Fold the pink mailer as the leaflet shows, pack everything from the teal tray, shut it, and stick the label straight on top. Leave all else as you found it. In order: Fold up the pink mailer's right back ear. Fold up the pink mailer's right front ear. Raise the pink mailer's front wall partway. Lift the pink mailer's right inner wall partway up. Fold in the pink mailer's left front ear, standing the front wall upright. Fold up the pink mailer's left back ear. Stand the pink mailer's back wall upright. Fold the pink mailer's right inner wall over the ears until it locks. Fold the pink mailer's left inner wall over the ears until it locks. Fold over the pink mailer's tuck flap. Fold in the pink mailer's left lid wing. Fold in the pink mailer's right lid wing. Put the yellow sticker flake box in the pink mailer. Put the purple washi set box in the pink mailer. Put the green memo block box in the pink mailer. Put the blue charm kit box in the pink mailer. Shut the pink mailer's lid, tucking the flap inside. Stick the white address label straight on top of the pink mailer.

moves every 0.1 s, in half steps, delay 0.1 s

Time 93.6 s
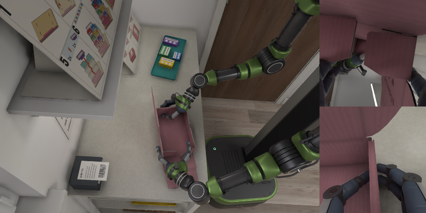C556 R521748406426566489483498599005t500491643i512513646m488513647e641687446 L531738356493524597401513489116t500567646i512432647m488435647e626682328

L510506503t500486503i500512503m500508502
Lt500492500i500510501m500504500
Lt500495500i500507501m500499499
Lt500498500i500504500m500496499
Lt500501500i500501500m500494499
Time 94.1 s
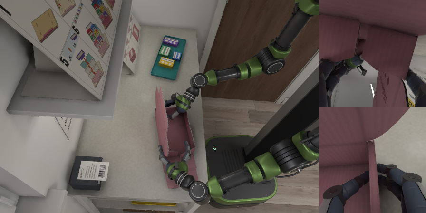C556 R521748406426566489484498599005t500491643i512513646m488513647e641687446 L532738356493524597402514489100t500559647i512438648m488445649e626682328

Lt500502500i500499500m500493499
Ri500495499m500492497 Lt500502499i500499500
Lm500497499
Lm500498499
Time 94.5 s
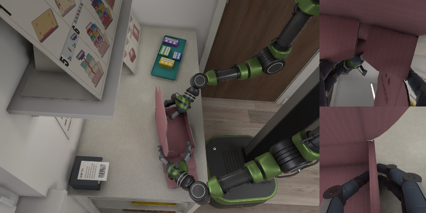C556 R521748406426566489484498599005t500491643i512513647m488513647e641687446 L532738356493524597402514489108t500563647i512437647m488438648e626682328

Lt500500499
R502500500498500502500t500506497i500496499m500493497
R502502502496500504500t500506498 Lm500499499
R502506502495500506500m500494497 Lt500500501i500500499
